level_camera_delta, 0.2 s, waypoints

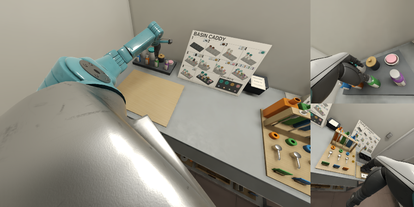R 546 275 -173, 0 100 0, 83 0 56, 96, tips 15 -12 123, 21 106 124, 4 106 125. L 14 422 715, 2 100 3, 4 2 -100, 11, tips 16 -48 121, 21 -94 127, 4 -53 124. Base. Camera 537, 0 82 57, 100 0 0

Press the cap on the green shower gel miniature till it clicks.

R500501500501500499500 L500510499500500500499t500499499i500499501m500501500 B500500500
